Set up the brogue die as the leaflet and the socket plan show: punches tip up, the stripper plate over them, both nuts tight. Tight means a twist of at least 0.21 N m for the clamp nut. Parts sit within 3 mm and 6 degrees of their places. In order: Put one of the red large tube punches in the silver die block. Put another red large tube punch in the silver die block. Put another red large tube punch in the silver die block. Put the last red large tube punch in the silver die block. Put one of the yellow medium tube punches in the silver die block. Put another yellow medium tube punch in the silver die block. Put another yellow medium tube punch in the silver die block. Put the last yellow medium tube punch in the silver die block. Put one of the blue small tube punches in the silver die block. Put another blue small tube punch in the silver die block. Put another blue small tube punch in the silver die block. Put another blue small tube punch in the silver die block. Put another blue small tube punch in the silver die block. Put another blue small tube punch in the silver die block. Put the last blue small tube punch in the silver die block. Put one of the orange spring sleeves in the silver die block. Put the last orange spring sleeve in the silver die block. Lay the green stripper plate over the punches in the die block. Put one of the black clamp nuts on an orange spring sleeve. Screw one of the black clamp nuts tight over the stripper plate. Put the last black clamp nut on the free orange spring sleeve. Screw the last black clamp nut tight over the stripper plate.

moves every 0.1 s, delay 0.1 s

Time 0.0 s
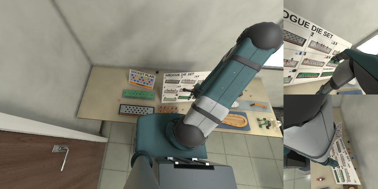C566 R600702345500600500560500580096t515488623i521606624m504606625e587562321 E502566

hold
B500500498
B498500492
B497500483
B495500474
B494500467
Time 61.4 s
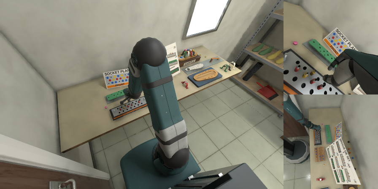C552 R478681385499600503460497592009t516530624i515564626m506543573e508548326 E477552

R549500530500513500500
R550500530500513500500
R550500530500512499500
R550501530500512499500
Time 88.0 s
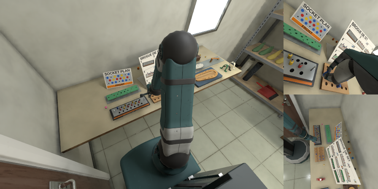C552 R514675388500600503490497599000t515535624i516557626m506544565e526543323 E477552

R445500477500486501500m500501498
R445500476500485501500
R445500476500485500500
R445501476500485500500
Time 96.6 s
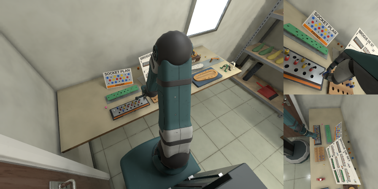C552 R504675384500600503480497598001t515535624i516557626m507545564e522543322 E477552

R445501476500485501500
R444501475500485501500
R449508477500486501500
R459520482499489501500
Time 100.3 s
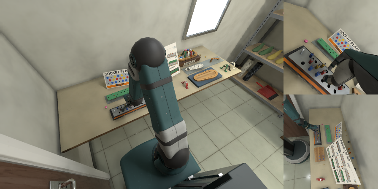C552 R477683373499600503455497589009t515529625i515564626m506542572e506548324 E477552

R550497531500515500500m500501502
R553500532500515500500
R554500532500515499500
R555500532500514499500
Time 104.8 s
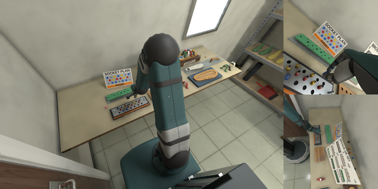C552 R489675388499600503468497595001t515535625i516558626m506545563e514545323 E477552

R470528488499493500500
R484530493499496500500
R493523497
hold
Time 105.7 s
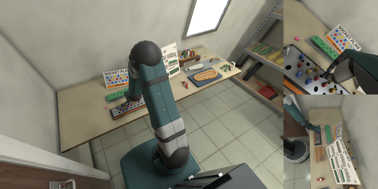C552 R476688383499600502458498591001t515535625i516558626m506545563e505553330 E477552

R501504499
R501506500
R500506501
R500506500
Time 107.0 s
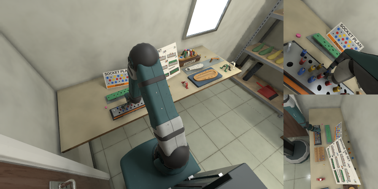C552 R476693383499600502458498591002t515535625i516558626m506545563e503557334 E477552

Rt500496500i499504500
R500501500t500495500i499505500m500500502
Rt500497500m500500504
Rm500499505
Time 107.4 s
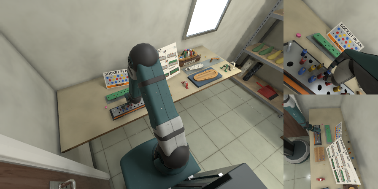C552 R477693383499600502458498591009t515530625i515563626m506545564e503557334 E477552

Rm500499507
R500490500m500499506
R501477501m500501504
R510470506500503500500m500500502
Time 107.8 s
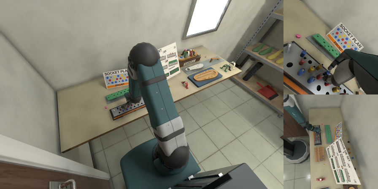C552 R477691383499600502458498591009t515530625i515564626m506544571e504556333 E477552

R522470513500506500500m500500502
R534479521500510500500
R543490527500512500500
R547498530500513500500
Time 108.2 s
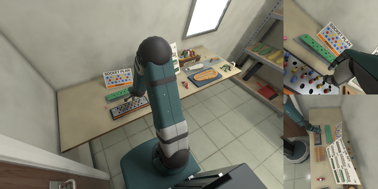C552 R486680389499600502468497595010t515530625i515564626m507544574e511548327 E477552

R549500530500512500500
R550500529500512499500
R551500530500512499500
R550500530501512500500
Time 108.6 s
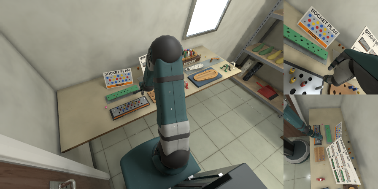C552 R505680401499600502485498599010t515530625i515564626m507544574e519550331 E477552

R550501530501511500500
R551500529500511499500
R551500530500510499500
R550501530501510500500
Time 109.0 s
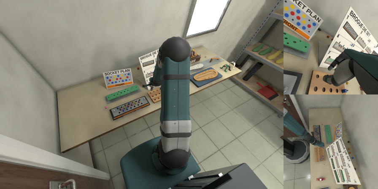C552 R525680413499600502501498600010t515530625i515564626m507544574e528553336 E477552

R549502529501509500500
R540513522500507500500
R527527514500504499500
R514533507501502499500
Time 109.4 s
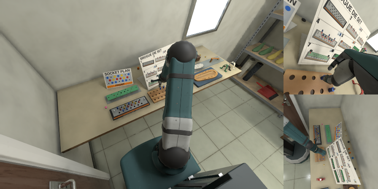C552 R542684423500600502512498599010t515530625i515564626m507544574e536559341 E477552

R506529502
R502517500
R500507499500500500500
hold
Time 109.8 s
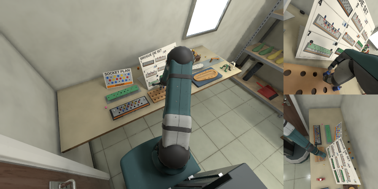C552 R545693424500600503513497599010t515530625i515564626m507544574e539567347 E477552

R500500500
Rt500503500i500496500
Rt500506500i501493500
Ri501493500
Rt500505500i501493500
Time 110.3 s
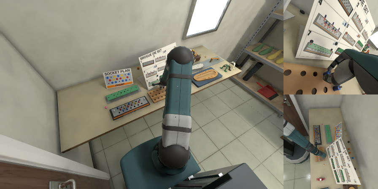C552 R545694424500600503513497599005t515532625i515561626m507544574e539567347 E477552

Rt500501499i500497499
R500490500t501505498i501494497
R500476500t501509497i501491496m500500497
R494461495500499500500
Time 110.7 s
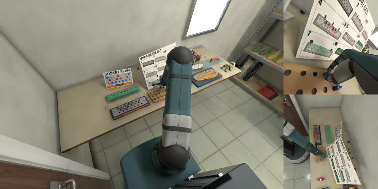C552 R545694424500600503513497599002t515534625i516558626m507544574e539567347 E477552

R487454488500498500500i501493498m500500497
R474464479500496500500m500500497
R463481470500493500500m500500497
R456495464499491500500
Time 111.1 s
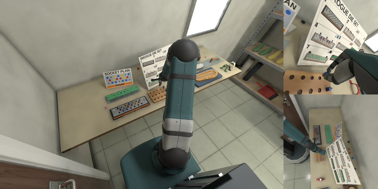C552 R540677420500600503510497599001t515535624i516557625m507544570e535554337 E477552

R454499462499490500500m500500497
R453500461500490500500
R452500462500489500500
R452500462499489500500m500500497
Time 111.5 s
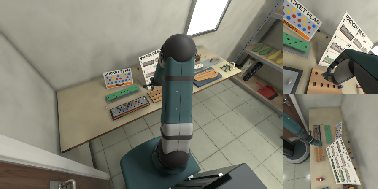C552 R522675405500600503497497600001t515535624i516557625m507544567e528548330 E477552

R451500462499488500500
R451501461499487501500
R451502461500487501500m500501498
R456511466500488501500
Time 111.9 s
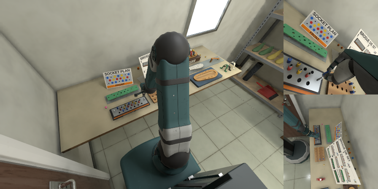C552 R503675389500600503480497598001t515535624i516557625m507544564e520544323 E477552

R464523472500490500500
R476529482499493500500
R487528491
R495519497
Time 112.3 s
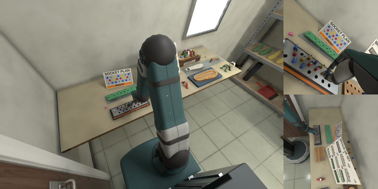C552 R489683378500600503466497594001t515535624i516557625m507545563e512547326 E477552

hold
hold
hold
hold
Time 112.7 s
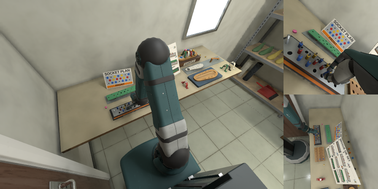C552 R488688377499600502465497594001t515535624i516557625m507545563e510551330 E477552

R499501500
R499503500
R500504500
R500505500
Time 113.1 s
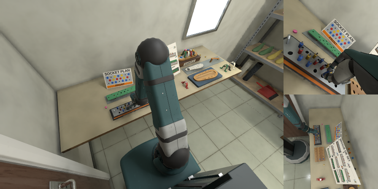C552 R488688377499600502465497594001t515535624i516557625m507545563e510551330 E477552

R500506500
R500506500
R500506500
R500506500
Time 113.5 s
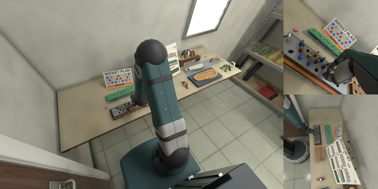C552 R488691377499600502465497594001t515535624i516557625m507545563e509553332 E477552

R500505500
R500503500
hold
hold
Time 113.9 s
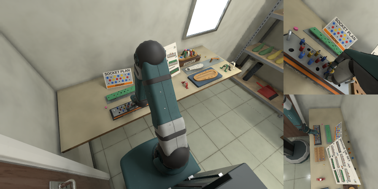C552 R488693378499600502465497594001t515535624i516557625m507545563e508554333 E477552

hold
Rt501504499i501496499
Rt500499500i500501500
Rt500497500i500502500
Rt500496500i499504500
Rt500496500i499504500
Rt500498500i499504500m500500502
Rt500499500m500499505
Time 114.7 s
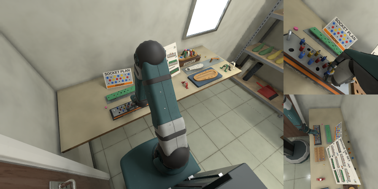C552 R488693378499600502465497594008t515531624i515562626m507545563e508555333 E477552

Rm500497506
R500492500m500500505
R500479500m499501504
R509471505500502500500m499501504
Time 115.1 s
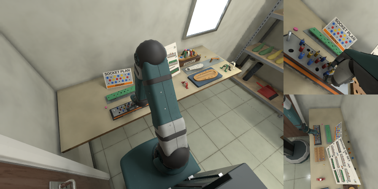C552 R488691377499600502465498594009t515530624i515564626m507544569e509554332 E477552

R522471513500506500500m500500502
R535479522500510500500m500500502
R543490528500512500500m500500502
R547498530500513500500
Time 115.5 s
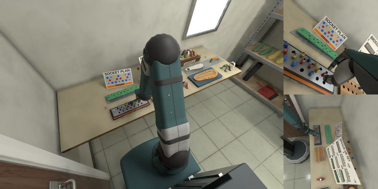C552 R498680383499600503475497597009t515530624i515564626m506544572e516546326 E477552

R550501530500513500500m500500502
R551500530500513500500
R551500530500512500500
R551500530500512500500
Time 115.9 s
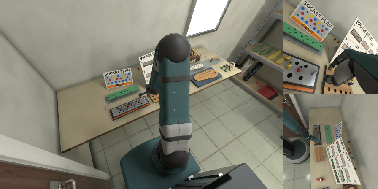C552 R517680395499600502493498600009t515530624i515564626m506544574e524548329 E477552

R551500530501511499500
R551500530501511499500
R551500530500510500500
R550501529500510500500
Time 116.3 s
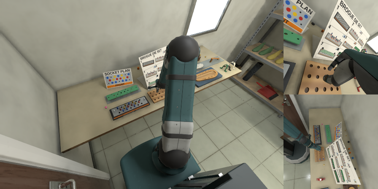C552 R537680407500600503509497600009t515530624i515564626m506544574e533551334 E477552

R550502529501509499500
R542512523501507499500
R528527515500505500500
R514534507
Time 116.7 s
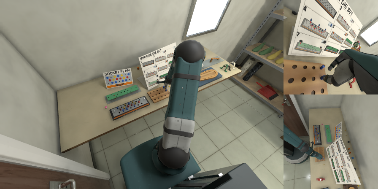C552 R554683418500600502520498598009t515530624i515564626m506544574e541557339 E477552

R506530502
R502519500
hold
hold
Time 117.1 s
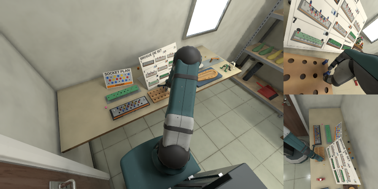C552 R557694419500600502522498598009t515530624i515564626m506544574e544566345 E477552

hold
Rt500505500i501494500
hold
Ri501494500
Rt500504500i500494500
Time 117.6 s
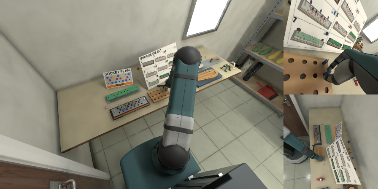C552 R557694419500600502522498598003t515534624i516559626m506544574e544566345 E477552

R500497500t500502499i500497499
R500485500t501506498i501493497m500500498
R498470499t501508497i501492496m500500497
R491458494500498500500m500500497
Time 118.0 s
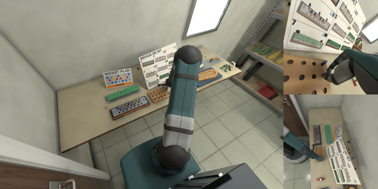C552 R557692419500600502522498598002t515534624i516557626m506544574e544564344 E477552

R482456488500497500500t501508498m500500497
R468470479500494500500i501493498m500500497
R456486472500492500500m500500497
R450497469499490500500
